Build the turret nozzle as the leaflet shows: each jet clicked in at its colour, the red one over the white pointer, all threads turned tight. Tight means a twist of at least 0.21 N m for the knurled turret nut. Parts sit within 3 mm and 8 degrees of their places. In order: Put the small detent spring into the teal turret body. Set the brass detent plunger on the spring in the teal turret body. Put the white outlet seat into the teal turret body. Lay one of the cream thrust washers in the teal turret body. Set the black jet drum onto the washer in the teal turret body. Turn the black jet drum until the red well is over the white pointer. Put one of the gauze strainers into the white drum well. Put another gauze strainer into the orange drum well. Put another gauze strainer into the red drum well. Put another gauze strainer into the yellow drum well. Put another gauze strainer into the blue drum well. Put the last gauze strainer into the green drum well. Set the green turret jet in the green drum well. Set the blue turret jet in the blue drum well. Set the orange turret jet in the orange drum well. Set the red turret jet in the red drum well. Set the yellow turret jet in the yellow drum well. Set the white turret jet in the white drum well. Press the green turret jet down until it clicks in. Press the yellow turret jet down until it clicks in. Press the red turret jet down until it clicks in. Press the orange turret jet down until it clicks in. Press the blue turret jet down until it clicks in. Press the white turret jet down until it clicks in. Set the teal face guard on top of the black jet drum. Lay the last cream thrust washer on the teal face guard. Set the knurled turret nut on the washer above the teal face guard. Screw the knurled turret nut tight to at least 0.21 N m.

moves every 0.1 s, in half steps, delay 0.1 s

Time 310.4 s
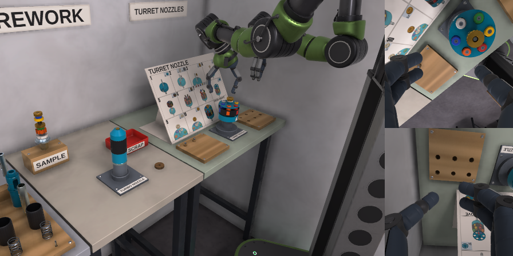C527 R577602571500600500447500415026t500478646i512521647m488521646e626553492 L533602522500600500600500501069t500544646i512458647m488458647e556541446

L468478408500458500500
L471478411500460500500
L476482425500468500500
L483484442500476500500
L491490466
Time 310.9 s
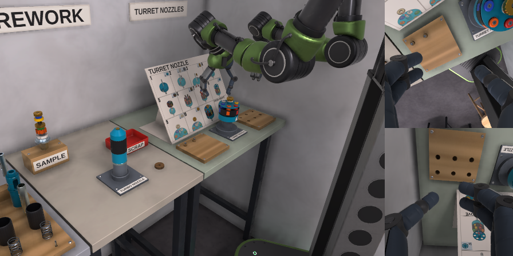C527 R577602571500600500447500415026t500478646i512521647m488521646e625553492 L527598505500600501596500529069t500544646i512458647m488458647e560549430

hold
hold
hold
hold
hold
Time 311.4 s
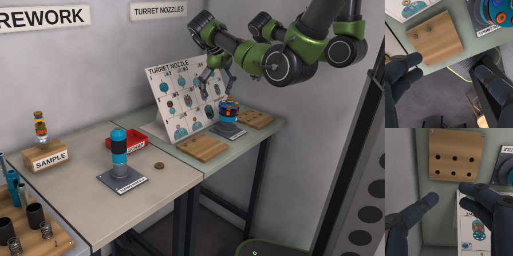C527 R577602572500600500447500415026t500478646i512521647m488521646e625553492 L526597503500600500595500531069t500544646i512458647m488458647e561550428

hold
hold
hold
hold
hold
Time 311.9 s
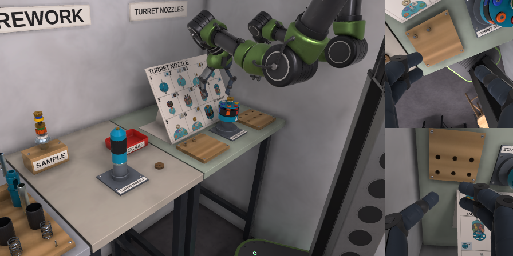C527 R577602571500600500447500415026t500478646i512521647m488521646e625553492 L526597503500600500595500531069t500544646i512458647m488458647e561550428

hold
hold
hold
hold
hold
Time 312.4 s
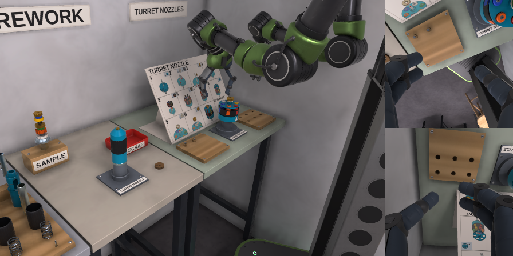C527 R577602571500600500447500415026t500478646i512521647m488521646e625553492 L526597503500600500595500531069t500544646i512458647m488458647e561550429

done
